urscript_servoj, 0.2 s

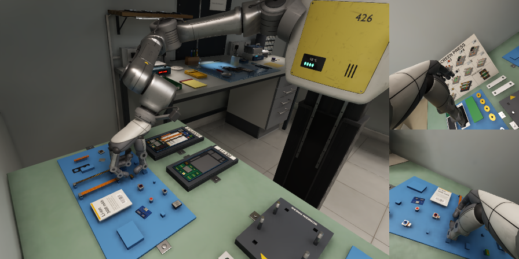R joints 55 58 -66 96 -137 51 -107, 665 -206 823, 5 19 -98, 99 -11 3, 3, tips 17 36 122, 18 65 124, 7 47 80, -11 43 71. L joints 53 77 -36 132 64 -86 64, 590 306 1111, 0 0 -100, -100 0 0, 104, tips 9 10 133, 25 -112 135, 7 -113 135, -11 -113 131. Torso joints 721. Base. Camera 849 219 1229, -60 -63 -50, -75 65 7
servoj([0.9608, 1.0065, -1.1568, 1.6677, -2.3905, 0.8852, -1.8752]) # right
rq_move(247) # right
set_thumb([0.017, 0.036, 0.122]) # right
set_index([0.018, 0.065, 0.124]) # right
set_middle([0.007, 0.047, 0.080]) # right
set_ring([-0.011, 0.043, 0.071]) # right
servoj([0.9232, 1.3386, -0.6223, 2.2973, 1.1209, -1.4960, 1.1124]) # left
rq_move(0) # left
set_thumb([0.009, 0.010, 0.133]) # left
set_index([0.025, -0.112, 0.135]) # left
set_middle([0.007, -0.113, 0.135]) # left
set_ring([-0.011, -0.113, 0.131]) # left
set_torso([0.721])
set_base([0.000, 0.000, 0.0000])

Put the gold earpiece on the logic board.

servoj([0.9556, 0.9965, -1.1573, 1.6607, -2.4035, 0.8893, -1.8638]) # right
rq_move(246) # right
set_index([0.018, 0.066, 0.124]) # right
set_ring([-0.011, 0.044, 0.071]) # right
servoj([0.9223, 1.3394, -0.6217, 2.2977, 1.1213, -1.4952, 1.1124]) # left
